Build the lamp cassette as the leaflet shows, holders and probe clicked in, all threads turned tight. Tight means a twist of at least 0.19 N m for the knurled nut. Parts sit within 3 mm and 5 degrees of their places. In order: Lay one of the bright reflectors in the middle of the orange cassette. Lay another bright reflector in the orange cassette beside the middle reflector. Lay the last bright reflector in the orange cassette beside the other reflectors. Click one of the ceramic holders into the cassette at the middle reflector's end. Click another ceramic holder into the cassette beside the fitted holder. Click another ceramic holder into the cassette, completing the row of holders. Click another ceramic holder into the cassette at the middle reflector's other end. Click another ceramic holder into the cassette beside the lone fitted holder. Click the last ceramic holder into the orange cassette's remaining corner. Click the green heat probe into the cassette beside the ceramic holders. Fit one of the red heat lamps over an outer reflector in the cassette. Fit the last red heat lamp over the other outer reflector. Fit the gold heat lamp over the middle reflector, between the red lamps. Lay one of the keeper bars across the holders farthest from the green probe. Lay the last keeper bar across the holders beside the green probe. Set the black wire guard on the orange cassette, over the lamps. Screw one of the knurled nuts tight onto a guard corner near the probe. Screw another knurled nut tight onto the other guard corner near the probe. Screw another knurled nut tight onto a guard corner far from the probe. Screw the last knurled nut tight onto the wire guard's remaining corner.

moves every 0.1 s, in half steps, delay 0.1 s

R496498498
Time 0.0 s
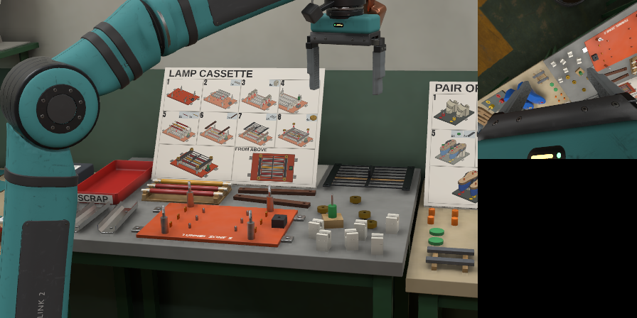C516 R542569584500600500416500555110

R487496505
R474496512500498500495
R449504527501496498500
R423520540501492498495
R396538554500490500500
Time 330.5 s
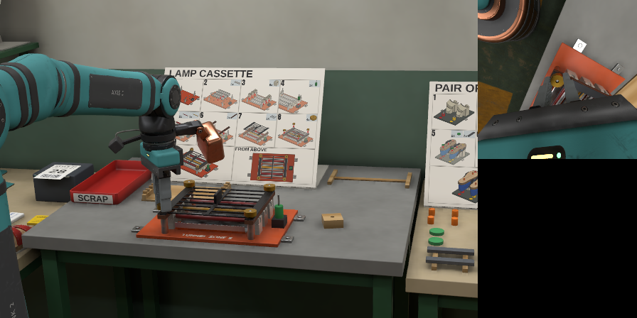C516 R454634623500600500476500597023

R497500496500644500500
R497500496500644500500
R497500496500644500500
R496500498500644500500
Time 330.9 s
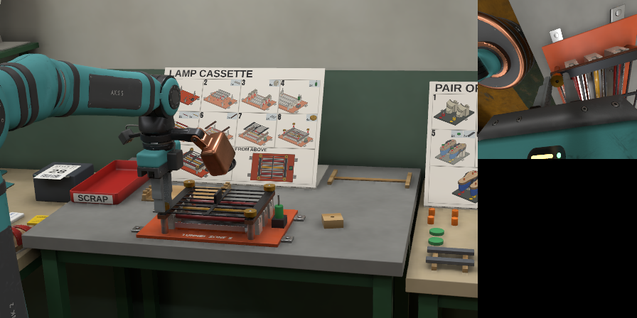C516 R454634623500600500551500586023

R498500499500644500500
R498498499500644500500
R498498499500644500500
R498498499500636500500
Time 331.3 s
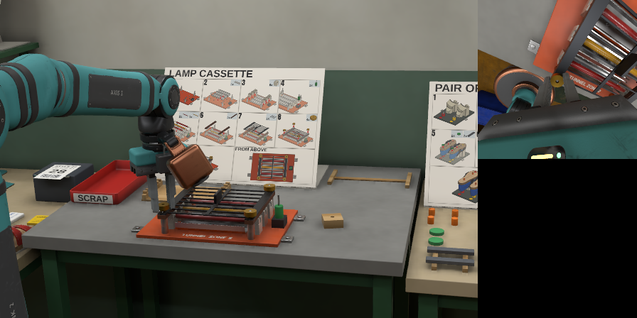C516 R454634623501600500597499524023

R498498499500600500500
hold
R498498499500522500500
R498498499500506500511
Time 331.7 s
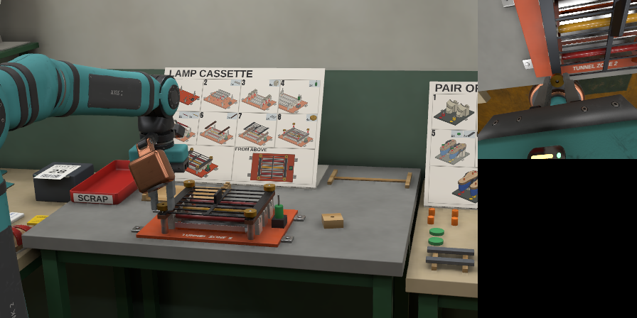C516 R454634623501600500598499482023

hold
hold
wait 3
R499498497500484500500
R499498497500464500500
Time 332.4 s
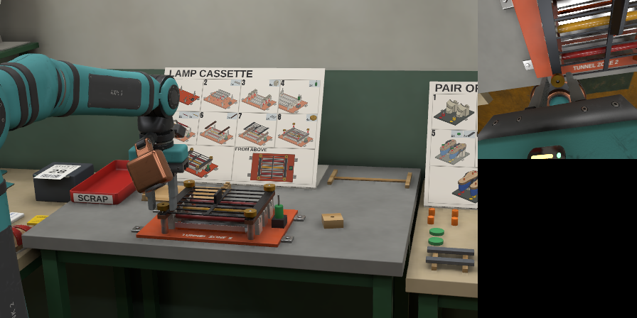C516 R454634623500600500598499480034

R499498497500426500500
R501498498500392500500
R501498498500366500500
R501498498500354500500
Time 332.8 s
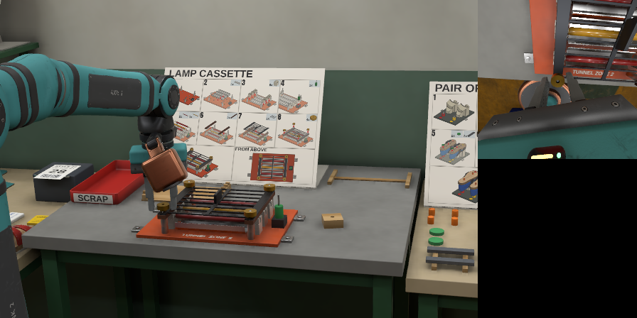C516 R454634623500600500598500521034

R499498497500352500500
R499498497500350500500
R498498499500350500500
R498498499500350500500
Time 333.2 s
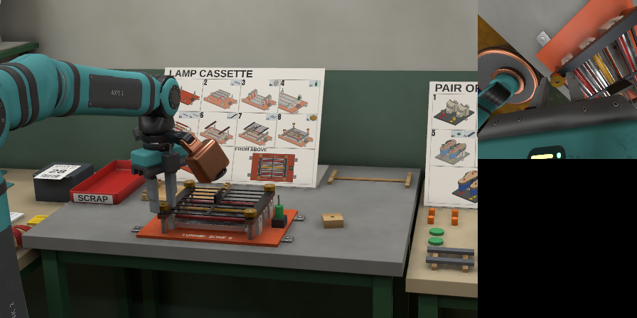C516 R454634623500600500552500585034

R498498499500350500500
R499498497502350501500
R499498497502350501500
R499498497502350501500
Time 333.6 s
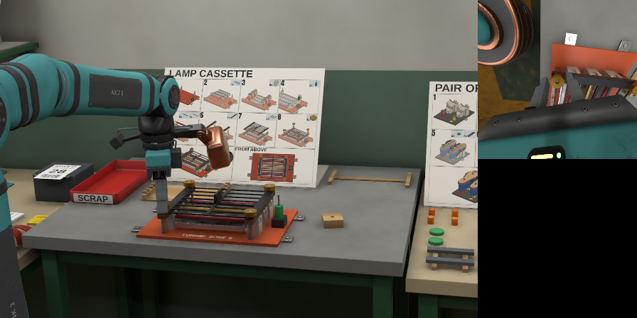C516 R454634623500600499473501596034

R501498498500350500500
R501498498500350500500
R501498498500350500500
R499498497502350501500
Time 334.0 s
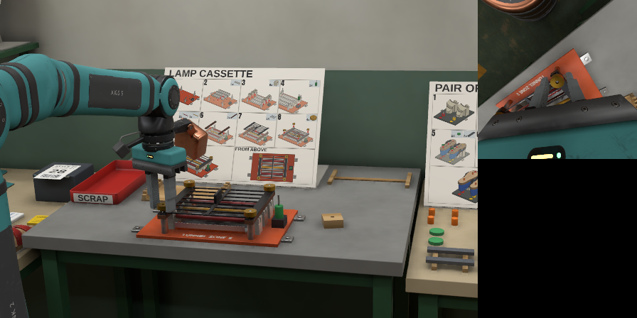C516 R454634623500600499411501545034

R499498497502350501500
R499498497500350500500
R501498498500350500500
R500498500499350502500
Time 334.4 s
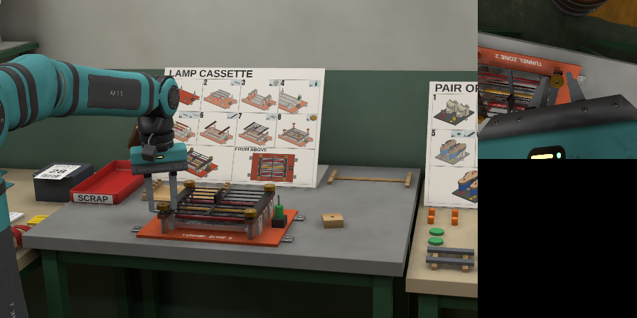C516 R454634623501600500406501465034

R500498500499350502500
R498498499499350502500
R499498497500350500500
R499498497500350500500
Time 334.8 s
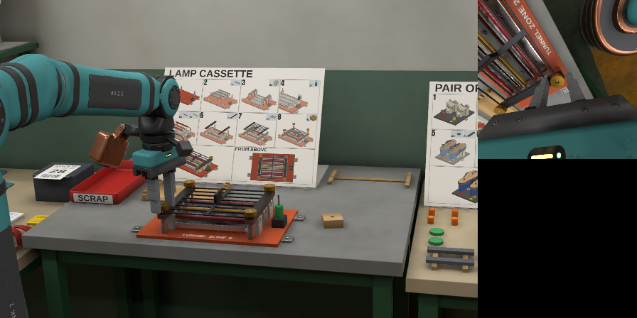C516 R454634623500600500462500407034

R499498497498350499500
R499498497498358499500
R498498499498396499500
hold
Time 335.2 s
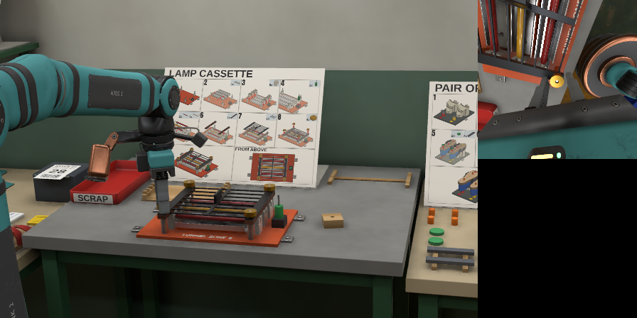C516 R454634623500600500541500409034

R500498500500478500500
R501498498
hold
hold
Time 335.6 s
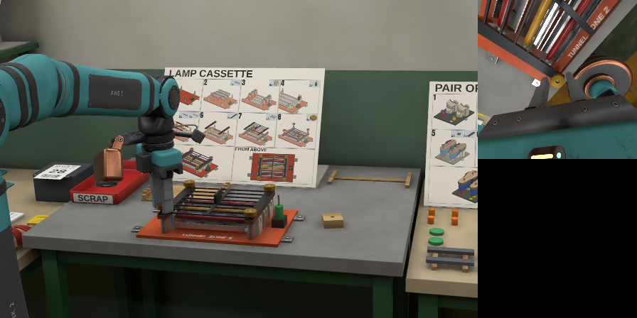C516 R454634623500600500555500417034

R499496497500500500466
hold
hold
hold
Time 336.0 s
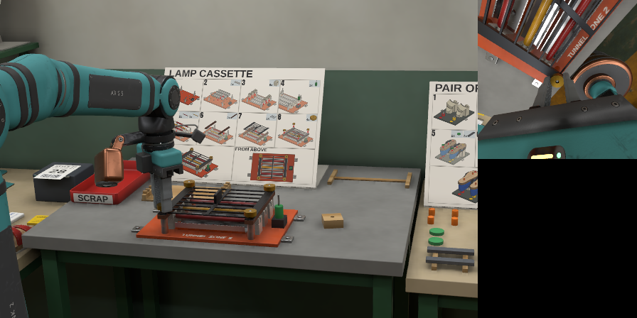C516 R454634623500600500555500417023

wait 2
R499498497500544500500
R499498497500588500500
R499498497500624500500
R499498497500638500500
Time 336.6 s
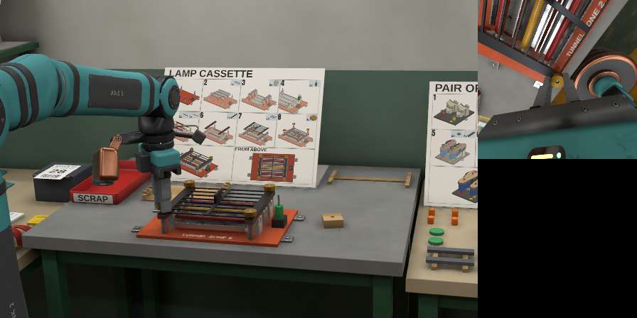C516 R454634623500600500540500408023

R499498497500642500500
R499498497500644500500
R499498497500644500500
R499496497500644500500
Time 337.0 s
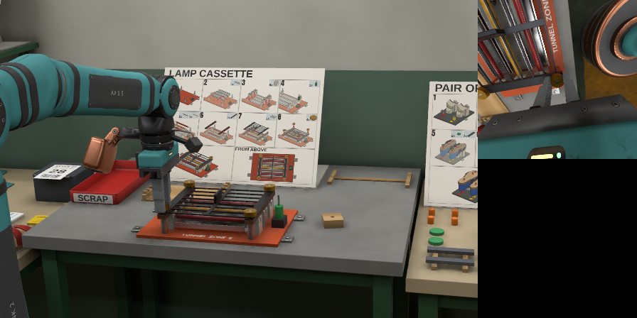C516 R454634623500600500457500410023

R499496497501644498500
R499496497501644498500
R499496497501644498500
R499496497500644500500
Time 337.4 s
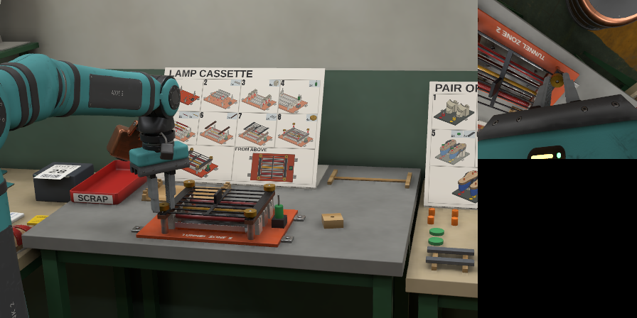C516 R454634623500600500406500466023

R499496497501644498500
R499496497501644498500
R499496497501644498500
R499496497500644500500
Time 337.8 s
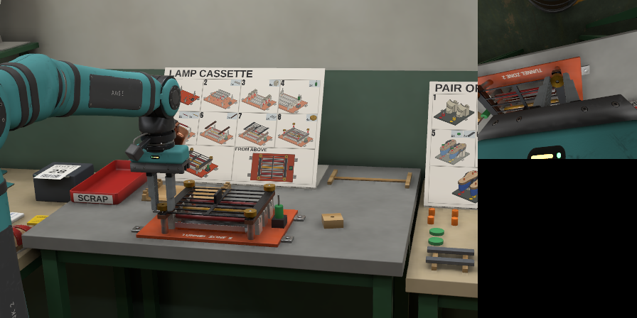C516 R454634623500600500410500543023

R497496496500644500500
R497496496500644500500
R497496496500644500500
R497496496500644500500
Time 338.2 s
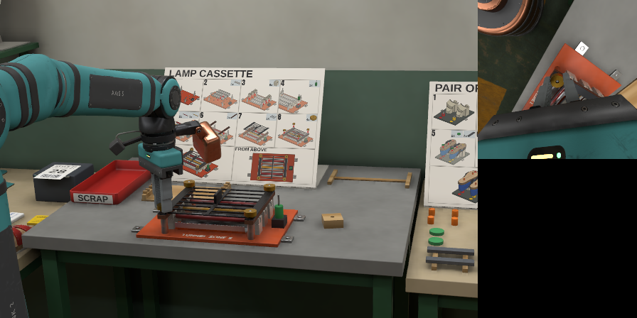C516 R454634623500600500466500594023

R497496496500644500500
R497496496500644500500
R497496496500644500500
R499496497500644500500
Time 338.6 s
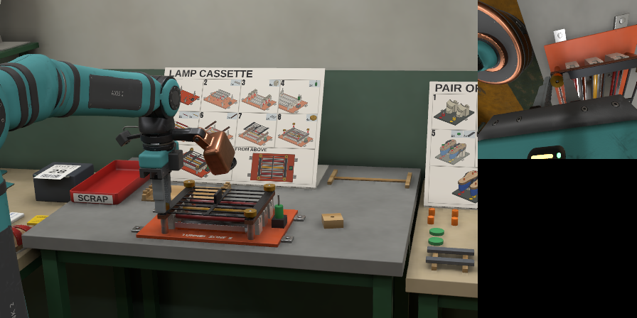C516 R454634623500600500543500590023

R498496499500644500500
R498496499500644500500
R498496499500644500500
R498496499500636500500
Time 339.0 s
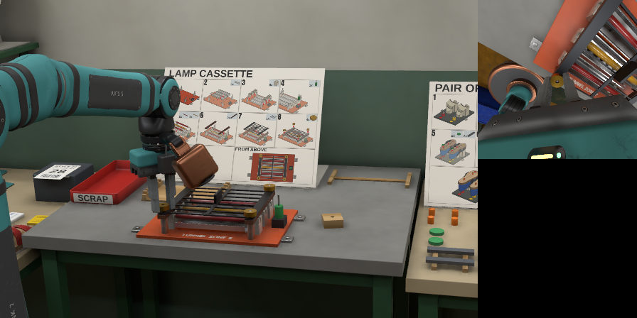C516 R454634623500600500590500543023

R498496499500600500500
hold
R498496499500522500500
R498496499500506500511
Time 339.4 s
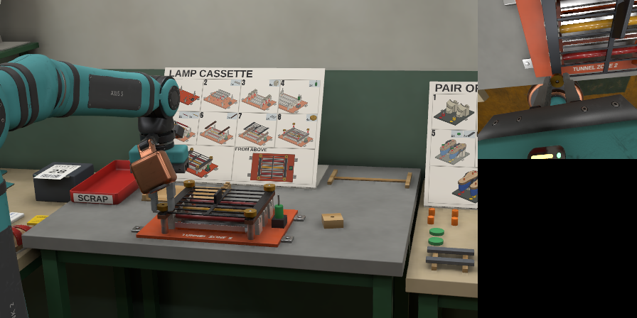C516 R454634623500600500599500483023

hold
R499496497
hold
hold
hold
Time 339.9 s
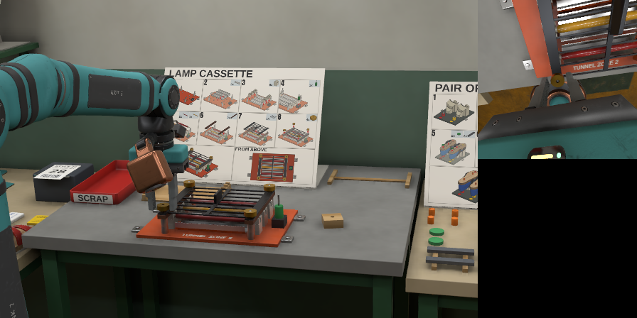C516 R454634623500600500598500480034

R498500499500484500500
R498500499500464500500
R498500499500426500500
R501498498500392500500
R501498498500366500500
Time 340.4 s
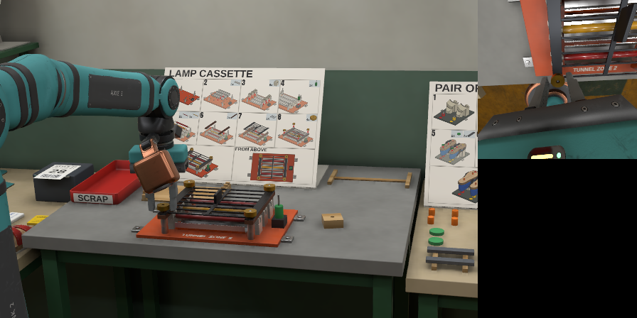C516 R454634623500600500600500503034

R501498498500354500500
R499498497500352500500
R499498497500350500500
R499498497500350500500
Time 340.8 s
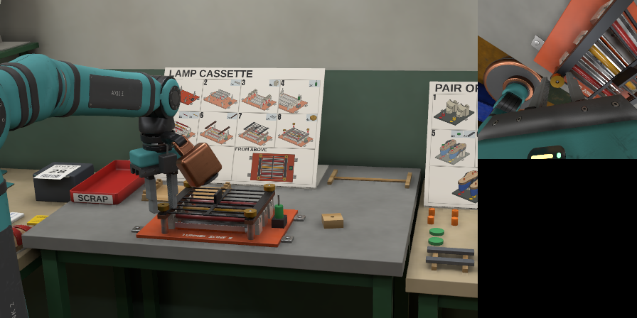C516 R454634623500600500575500566034

R499498497501350498500
R498498499501350498500
R499498497502350501500
R499498497500350500500
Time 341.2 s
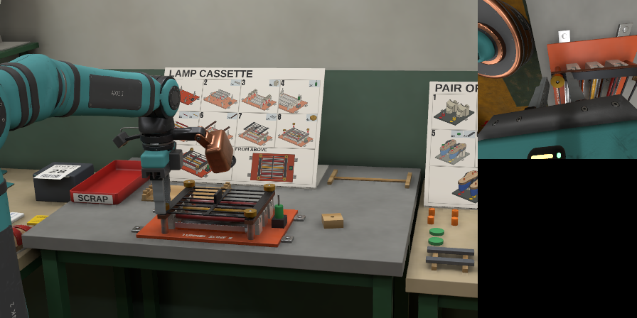C516 R454634623500600500493500600034

R501498498500350500500
R501498498500350500500
R498496499502350501500
R499498497502350501500
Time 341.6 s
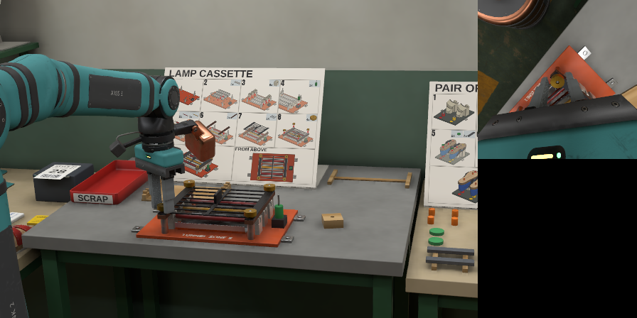C516 R454634623501600499422501562034

R499498497502350501500
R501498498500350500500
R501498498500350500500
R500498500498350499500
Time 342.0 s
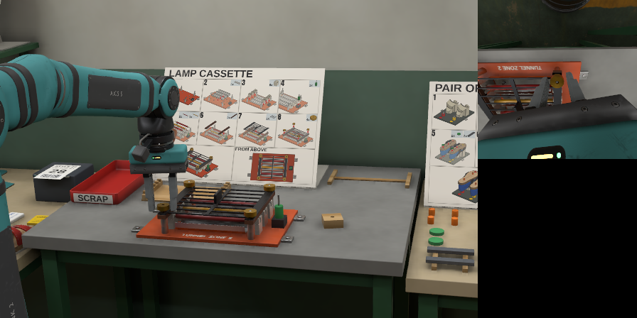C516 R454634623501600500401501485034

R499498497499350502500
R499498497497350501500
R499498497499350502500
R500498500500350500500
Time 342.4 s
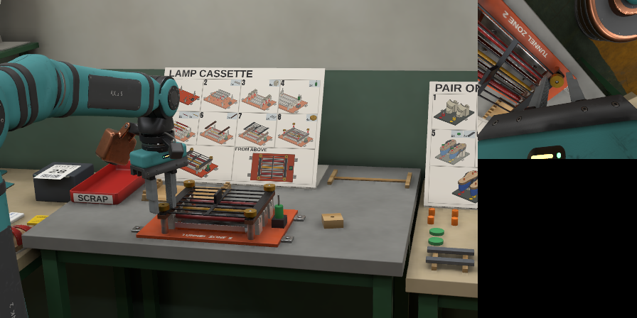C516 R454634623500600500444500417034

R500498500500350500500
R498498499500352500500
R499498497498358499500
R499498497498396499500
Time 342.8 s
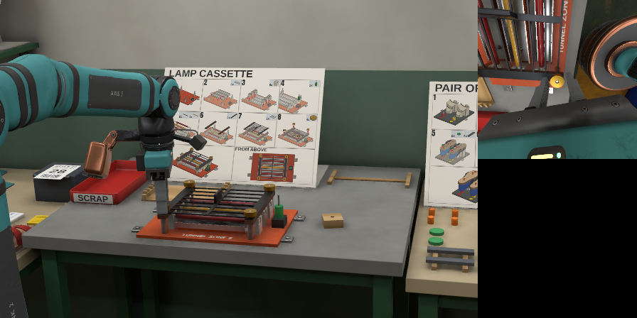C516 R454634623500600501522501403034

hold
hold
R498498499500494500500
hold
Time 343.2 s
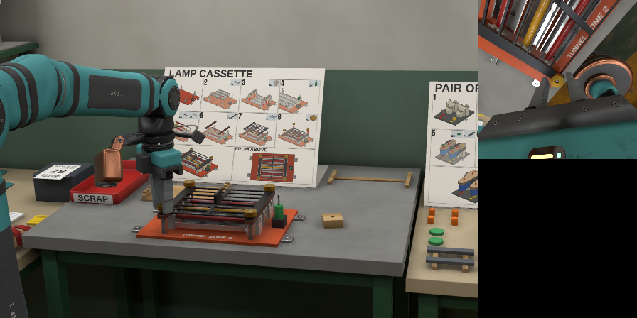C516 R454634623500600500555500416034

hold
hold
R501498498500500500466
hold
hold
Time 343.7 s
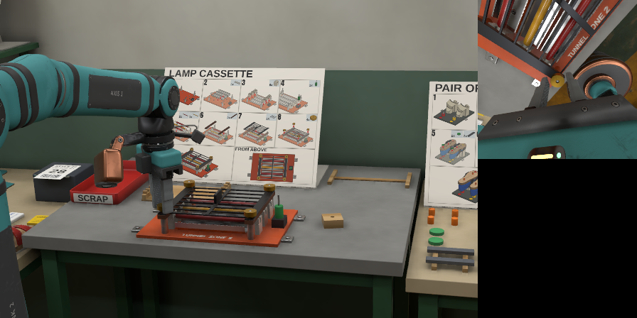C516 R454634623500600500555500417023

hold
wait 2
R501498498500544500500
R501498498500588500500
R501498498500626500500
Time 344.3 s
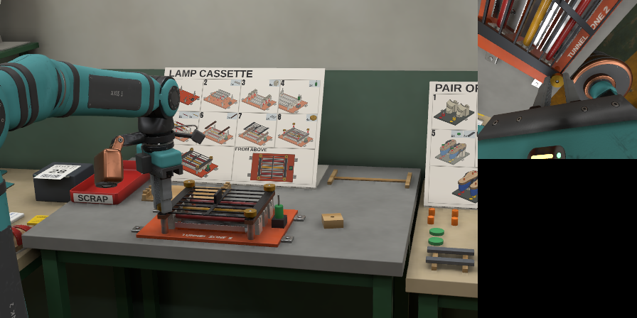C516 R454634623500600500547500412023

R501498498500638500500
R501498498500642500500
R501498498500644500500
R499496497500644500500
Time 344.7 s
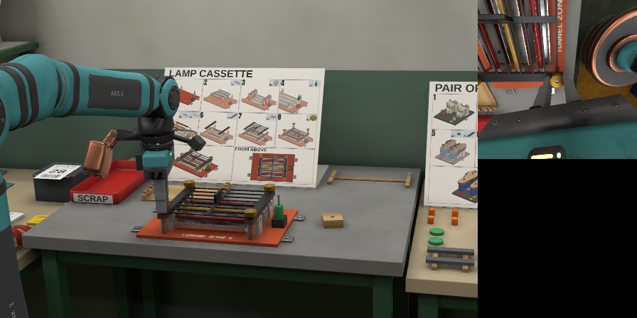C516 R454635623500600500485500401023

R499496497500644500500
R500496496500644500500
R500496496501644498500
R500496496501644498500
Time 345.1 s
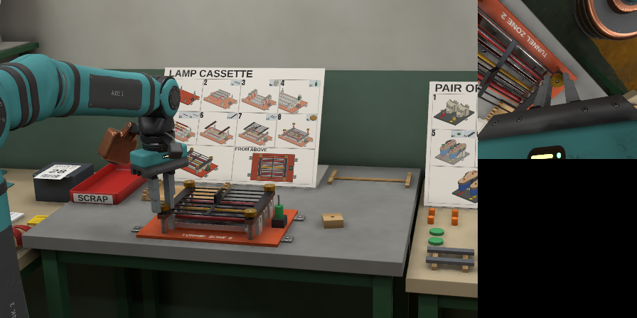C516 R454635623500600500414500448023

R500496496501644498500
R500496496501644498500
R500496496501646498500
R498496495500646500500
